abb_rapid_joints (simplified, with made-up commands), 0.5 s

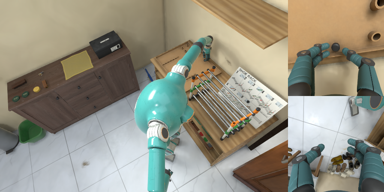R joints 51 86 -118 124 13 -34 26, 124 -392 636, -1 2 -100, 34 94 2, 59, tips 0 -39 145, 12 37 146, -12 37 146. L joints 31 88 -98 29 -7 62 47, 155 815 764, 2 -4 -100, -57 82 -5, 32, tips 0 25 145, 12 -24 146, -12 -24 146. Torso joints 463. Base. Camera 216 -532 2115, -31 45 -84, 92 37 -14
T_ROB_R: MoveAbsJ [50.8,85.7,-117.8,124.3,13.3,-34.4,25.8], v10, fine, tool0;
T_ROB_R: g_MoveTo 59.1;
T_ROB_R: Set_thumb [0.0,-38.7,145.3];
T_ROB_R: Set_index [11.5,37.5,146.3];
T_ROB_R: Set_middle [-11.5,37.5,146.3];
T_ROB_L: MoveAbsJ [30.6,88.4,-98.5,29.1,-6.6,61.8,47.4], v10, fine, tool0;
T_ROB_L: g_MoveTo 31.7;
T_ROB_L: Set_thumb [0.0,24.8,144.7];
T_ROB_L: Set_index [11.5,-24.3,146.0];
T_ROB_L: Set_middle [-11.5,-23.7,146.3];
Set_torso [462.9];
Set_base [0.0,0.0,0.0];

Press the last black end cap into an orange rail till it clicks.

T_ROB_R: g_MoveTo 59.7;
T_ROB_R: Set_thumb [0.0,-39.0,145.3];
T_ROB_R: Set_index [11.5,37.8,146.3];
T_ROB_R: Set_middle [-11.5,37.8,146.3];
T_ROB_L: MoveAbsJ [29.1,84.7,-97.8,24.3,-5.6,62.7,46.8], v40, fine, tool0;
T_ROB_L: g_MoveTo 30.3;
T_ROB_L: Set_thumb [0.0,25.2,145.1];
T_ROB_L: Set_index [11.5,-23.6,146.5];
T_ROB_L: Set_middle [-11.5,-24.2,146.4];
Set_base [-0.1,0.1,0.0];
